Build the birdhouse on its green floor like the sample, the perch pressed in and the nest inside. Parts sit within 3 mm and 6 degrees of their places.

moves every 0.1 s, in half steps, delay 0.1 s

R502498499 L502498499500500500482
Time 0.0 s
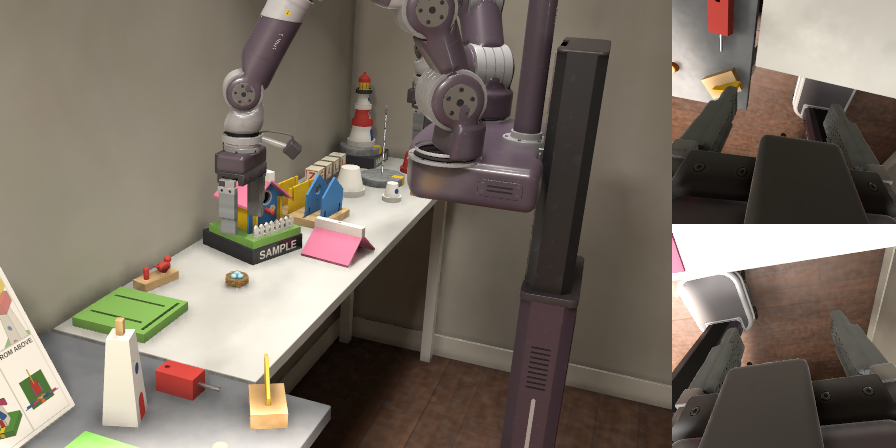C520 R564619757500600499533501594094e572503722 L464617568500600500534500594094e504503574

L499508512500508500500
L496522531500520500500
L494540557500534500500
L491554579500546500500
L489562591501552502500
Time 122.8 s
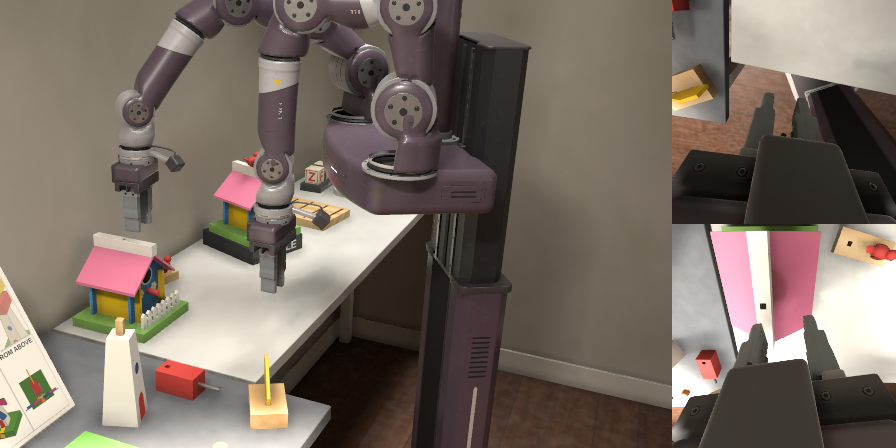C520 R410635610500600500513500599040e453526629 L477649570500600500537500593022e490522569

R507550610502418500500
R509556608502418500500
R511560606502420500500
R509568598502426500500
R507580584502436500500
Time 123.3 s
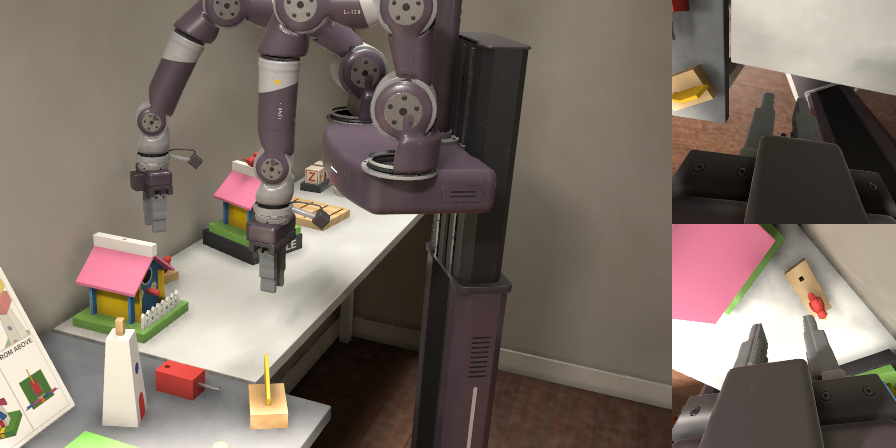C520 R412648637500600499443501582040e447531645 L477649570500600500536500593022e490522569

R506582562502454500500
R505570534502474502500
R504546514
R502520504
R502504500
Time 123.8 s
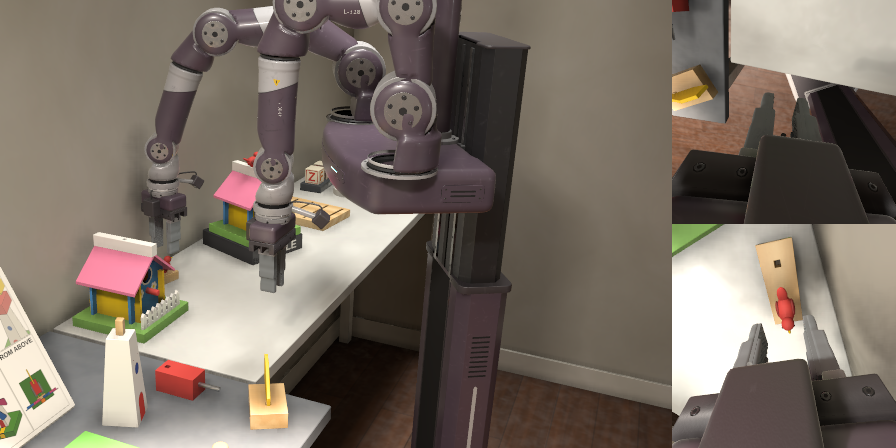C520 R413665651501600500418501558040e442545653 L477649571500600500536500593022e490522569

hold
hold
R498522496500498500500e488520498 Le502500500
R494544494
R498556494
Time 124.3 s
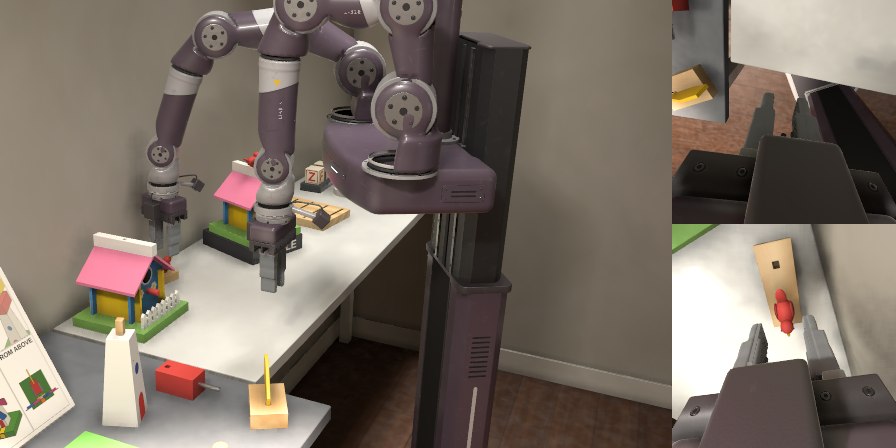C520 R413668651500600500418500557040e441547653 L478649571500600500537500593022e490522569

R500548498
R502530500
hold
hold
R504498498500500500460
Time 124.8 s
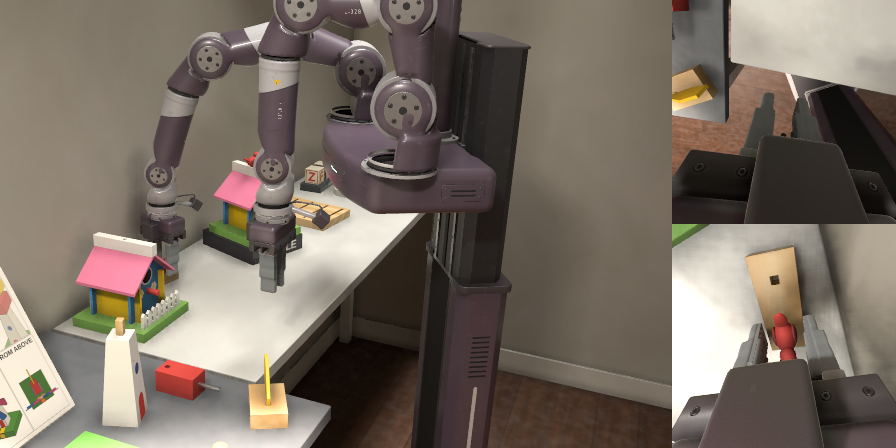C520 R412678650500600500418500557040e440557652 L477649571500600500537500593022e490522569

hold
R502498500
hold
hold
hold
R502478498
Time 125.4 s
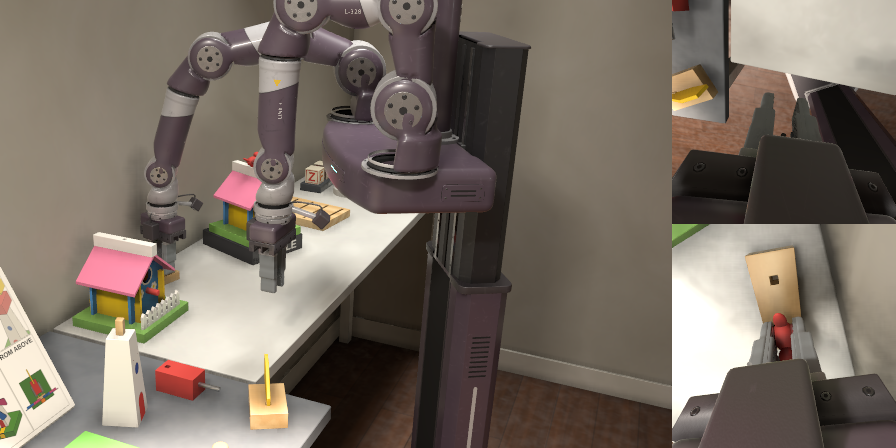C520 R412678650500600500418500557019e440557652 L477649570500600500536500593022e490522569

R504456496
R511436478500496500500
R521428457500494500500
R532426437500492500500
R538430425500490498500
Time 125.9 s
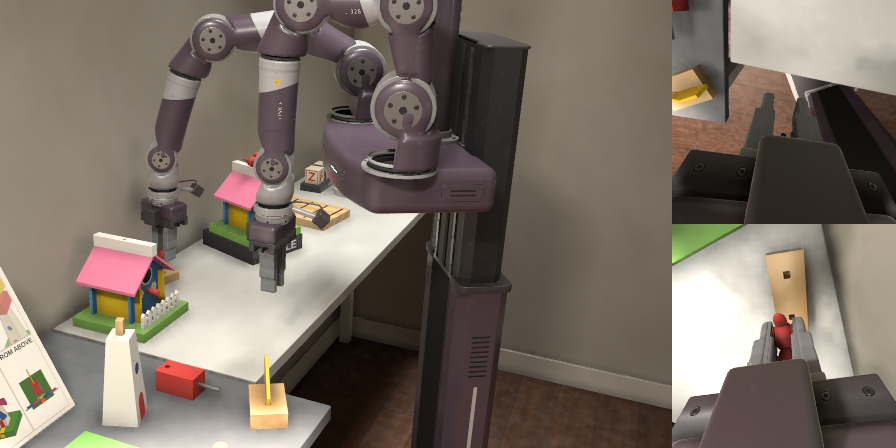C520 R414666646499600500417500555019e442545649 L477649571500600500537500593022e490522569

R535434419500488498500
R525434417498488498500
R509432416498488500500
R489430418500488500500
R468432425500488498500
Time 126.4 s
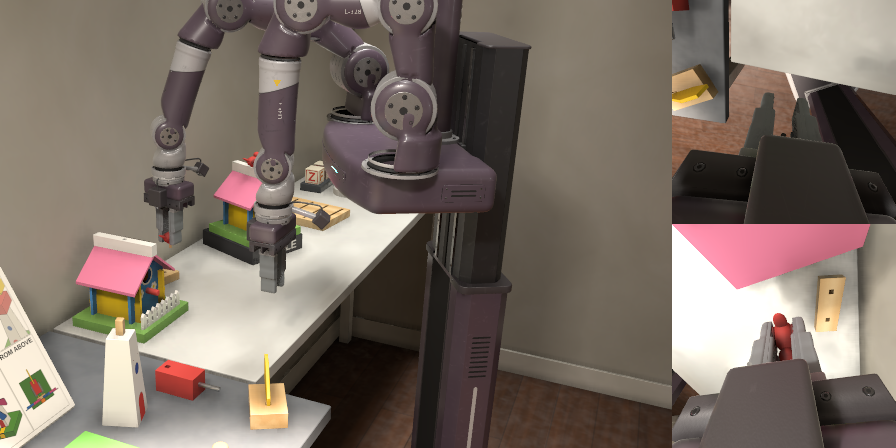C520 R421649626499600500412499547019e450529636 L477649570500600500537500593022e490522569

R452436428498488498500
R442442434498488500500
R440452440500490502500
R451476454502492502500
R469500469
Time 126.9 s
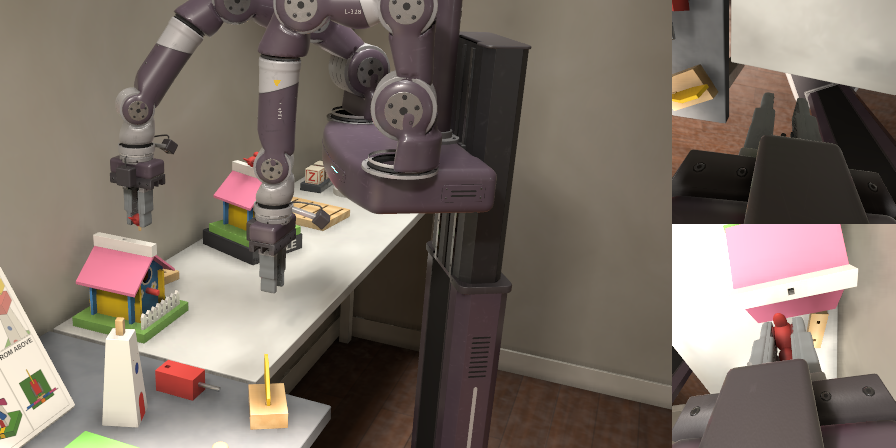C520 R408634608500600500407500538019e452527628 L477649570500600500537500593022e490522569

R486508486
hold
hold
R502498502500498500500
hold
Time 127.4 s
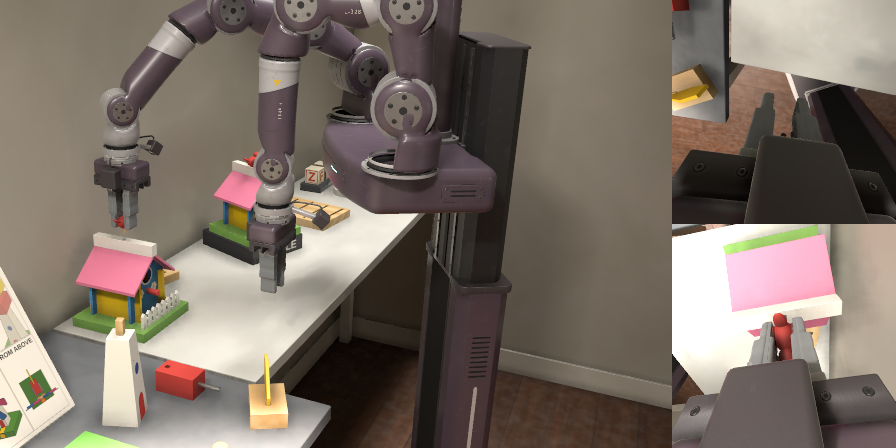C520 R404634604499600501407499536019e451531626 L477649570500600500536500593022e490522569

hold
R502508500500502500500
R502516498
R502516498
R502508498
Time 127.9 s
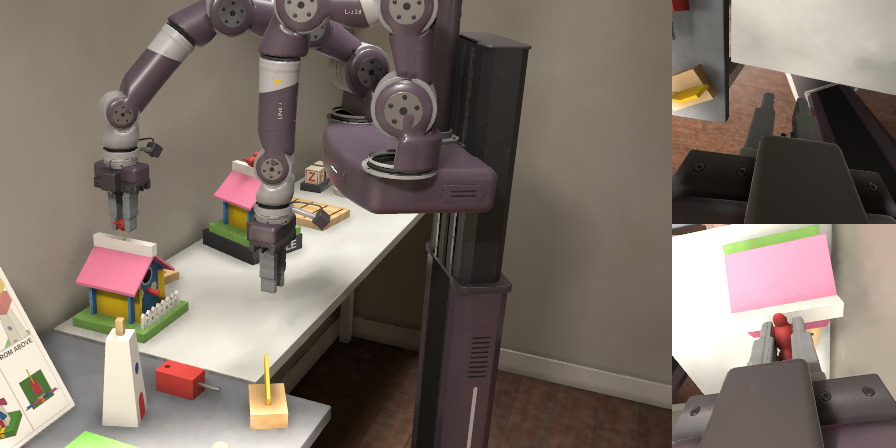C520 R404636604500600501407500536019e450532626 L477649570500600500536500593022e490522569

R502506500
R502506502
R502506502
hold
hold
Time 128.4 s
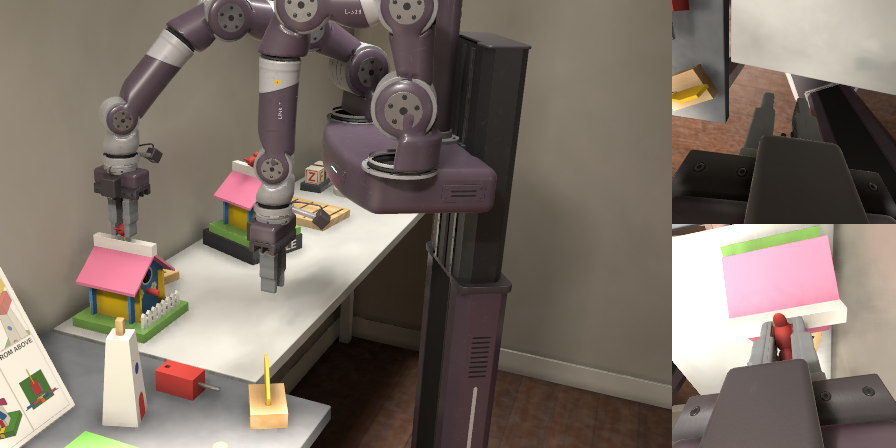C520 R404638603500600501407499536019e449534625 L477649570500600500537500593022e490522569

hold
hold
hold
R502496502
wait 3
R504506502
R504512502
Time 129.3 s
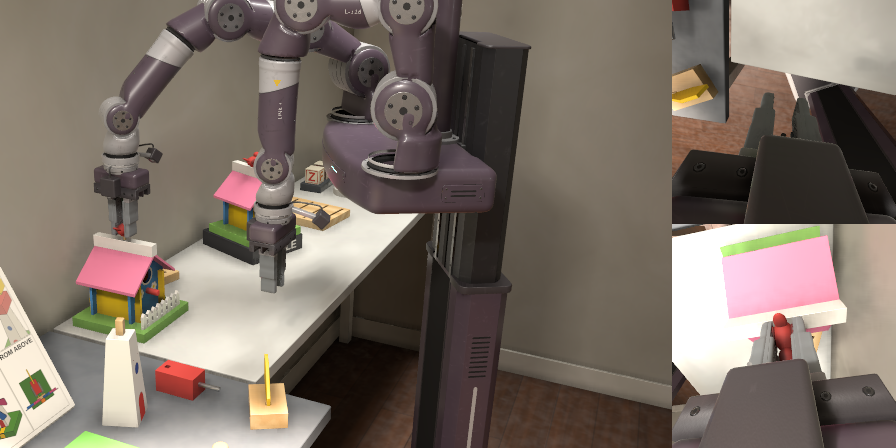C520 R404638604500600501407499536019e450534625 L477649570500600500536500593022e490522569

hold
R502502500500500500517
hold
hold
hold
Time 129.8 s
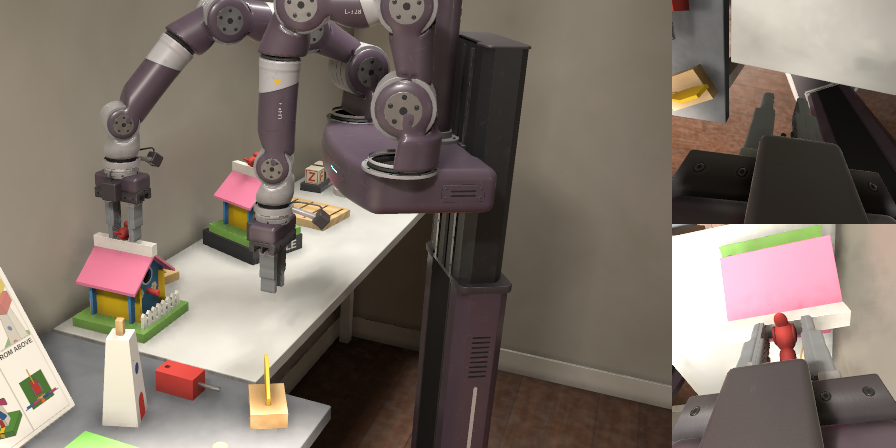C520 R404640604500600501407500536036e449535625 L477649570500600500537500593022e490522569

R500494500
R500476500
R502454500498500500500
R512430500
R522416501498500500500
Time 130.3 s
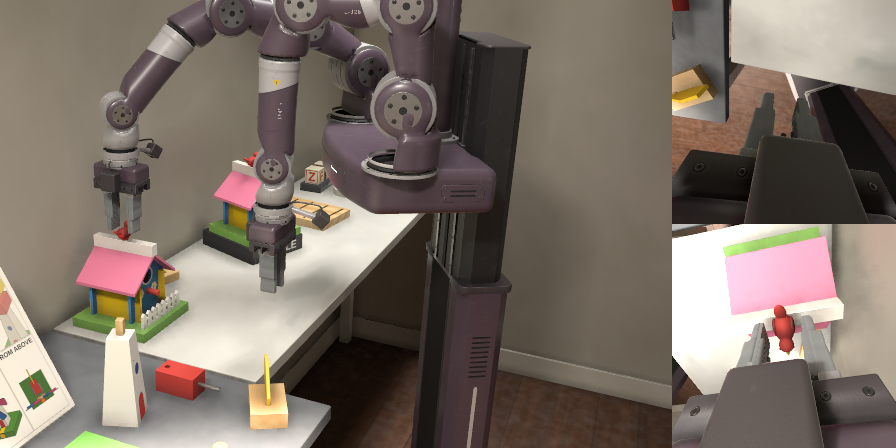C520 R404636603500600501407500536036e450532626 L477649570500600500536500593022e490522569

R538412497
R552416498
R550434498
R540456499
R522478499
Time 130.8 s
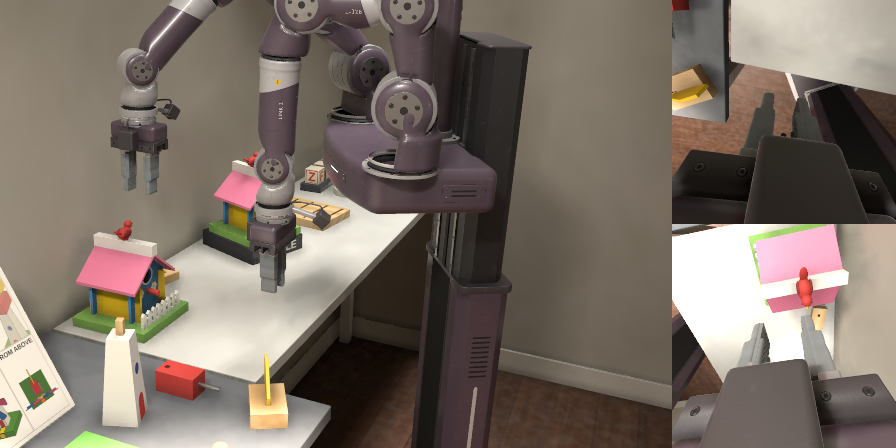C520 R414615603499600499407499536036e460514628 L478649570500600500536500593022e490522569

R508492500
hold
hold
hold
hold
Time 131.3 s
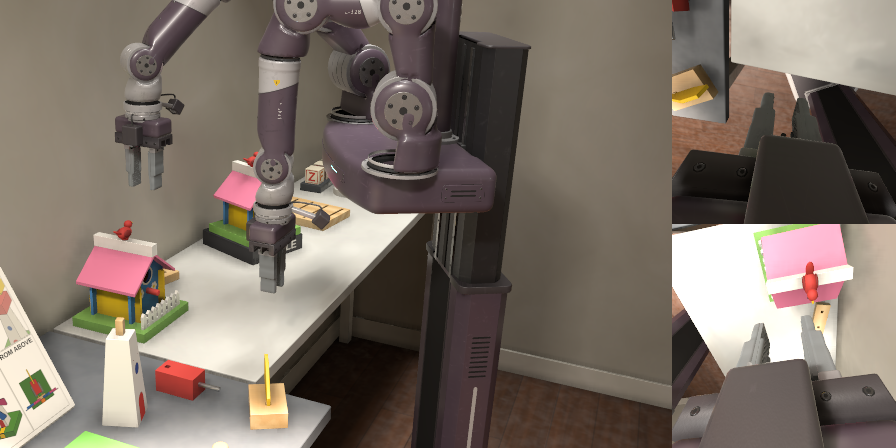C520 R415613603500600500407500536036e462512629 L477649570500600500537500593022e490522569

hold
hold
hold
hold
hold
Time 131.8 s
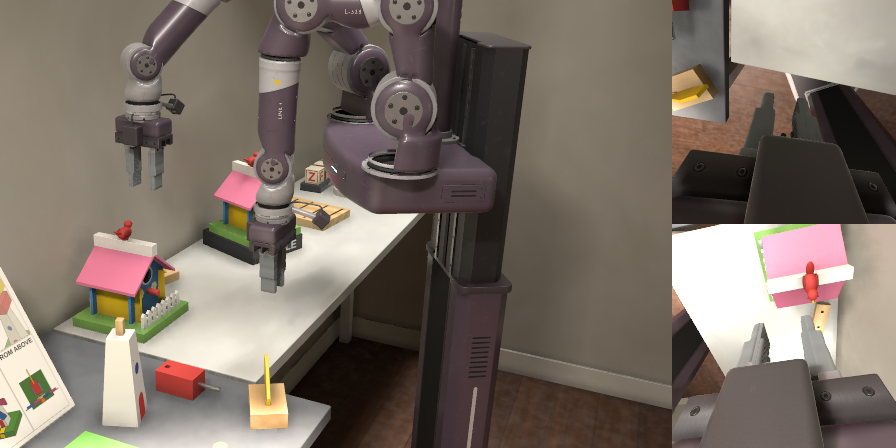C520 R415613603500600500407500536036e462512629 L477649570500600500537500593022e490522569

done
